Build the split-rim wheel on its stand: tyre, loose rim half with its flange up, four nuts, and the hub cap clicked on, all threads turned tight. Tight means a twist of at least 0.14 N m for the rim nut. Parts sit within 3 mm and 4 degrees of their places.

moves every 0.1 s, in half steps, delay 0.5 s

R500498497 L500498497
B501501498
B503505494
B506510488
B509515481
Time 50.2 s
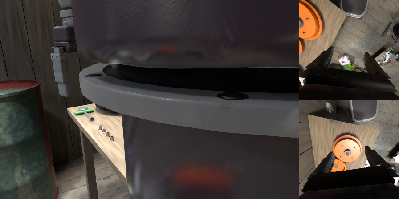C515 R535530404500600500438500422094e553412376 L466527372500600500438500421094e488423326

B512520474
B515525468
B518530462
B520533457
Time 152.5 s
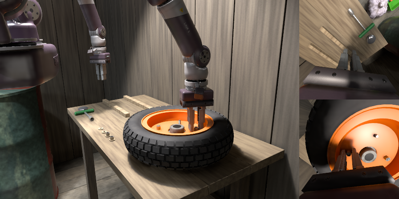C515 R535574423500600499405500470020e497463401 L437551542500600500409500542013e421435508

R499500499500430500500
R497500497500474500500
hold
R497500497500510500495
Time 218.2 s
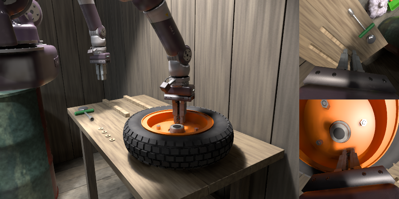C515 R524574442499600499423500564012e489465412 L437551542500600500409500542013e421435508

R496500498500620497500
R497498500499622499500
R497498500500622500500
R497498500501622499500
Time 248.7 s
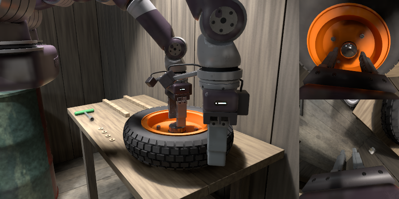C515 R529554344500600500521500598023e491439352 L521568427500600501475499597064e470464436

L497502503
L497510503
L499514501
L497514500
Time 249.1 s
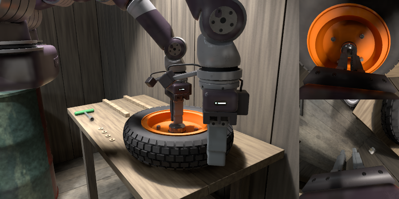C515 R529554344500600500521500598023e491439352 L520568427500600501475499597015e470464436

L497518500
L497524500
L497526500
hold
hold
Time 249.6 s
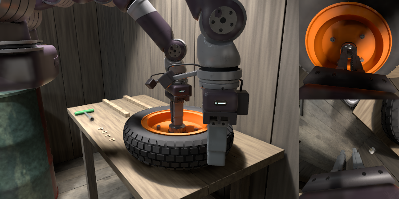C515 R529554344500600500521500598023e491439352 L520570427500600500475500597015e470465436

L499514501
L497504500
L497496500
L497488500500500500540
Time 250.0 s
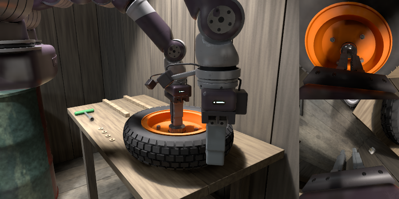C515 R528554344501600500521500598023e491439351 L520570427500600500475500597014e470466436

L496486501500500500540
L496490501500500497540
hold
L499500501500500500500
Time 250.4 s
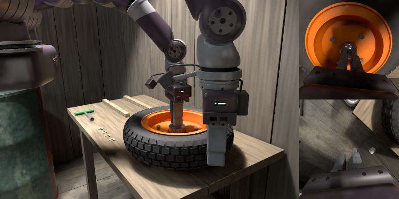C515 R529554344500600500521500598023e491439351 L520570427500600500475499597015e470466436

L499510501
L499520501
L496526501
L496524501
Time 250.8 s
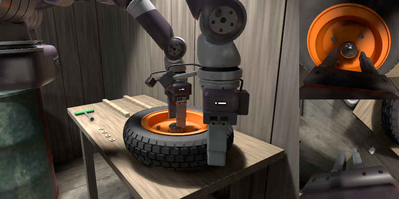C515 R529554344500600500521500598023e491439351 L520568427501600500475500597066e470464436

L496516501
L499504501
hold
L499498501500500500485
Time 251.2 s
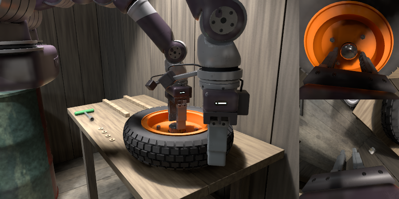C515 R529554344500600500521500598023e491439352 L520572427500600501475499597066e470467436

hold
hold
hold
hold
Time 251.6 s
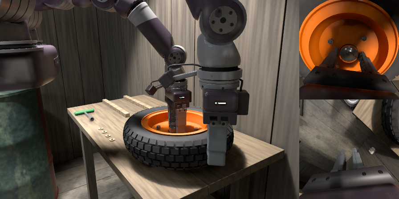C515 R529554344500600500521500598023e491439352 L520574427500600501475499597066e471469436

hold
L497496503
L497494503
hold
hold
L497494503500500500520
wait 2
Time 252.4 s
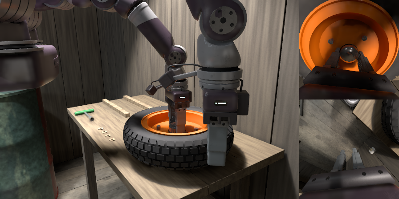C515 R529554344500600500521500598023e491439352 L521574427500600500475500597054e471469436

hold
L497500500
hold
hold
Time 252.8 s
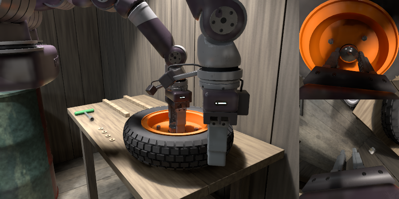C515 R529554344500600500521500598023e491439352 L521574427500600500475499597074e471469436

L499486501
L496468501499500499504
L491446502
L483428505500500500506
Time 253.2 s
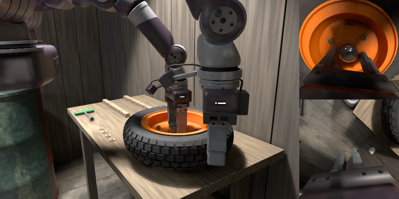C515 R529554344500600500521500598023e491439352 L520574427500600501475499597074e471469436

L464422508
L443422511501500501506
L424426515
L413428517500500500503
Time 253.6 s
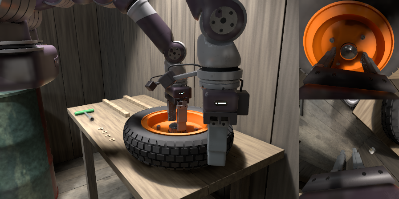C515 R529554344500600500521500598023e491439352 L520568427501600500475500597078e470463437

L413434517
L418440517500500503500
L440456514
L460470509
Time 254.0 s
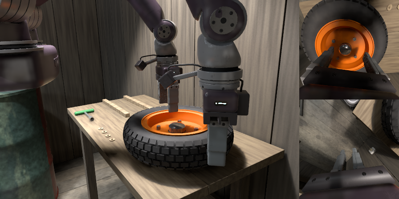C515 R529554344500600500521500598023e491439351 L509552429501600500475500597090e462443438

L477484505
L489492502
hold
hold
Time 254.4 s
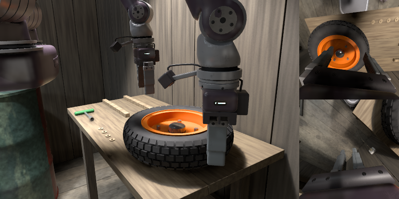C515 R529554344500600500521500598023e491439351 L494540432501600500475500597093e451428440

hold
hold
hold
hold
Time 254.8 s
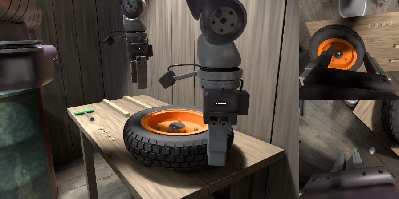C515 R529554344500600500521500598023e491439351 L491538433500600500475500597093e449425441

hold
hold
hold
hold
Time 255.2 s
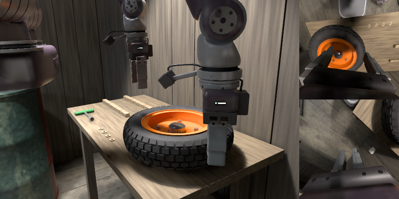C515 R529554344500600500521500598023e491439352 L491538433500600500475500597093e449425441

hold
hold
hold
hold
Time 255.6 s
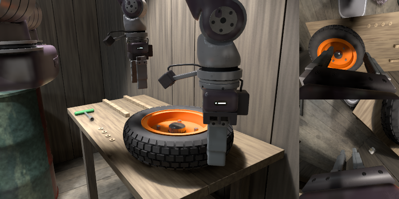C515 R529554344500600500521500598023e491439352 L491538433500600500475500597093e449425441

done
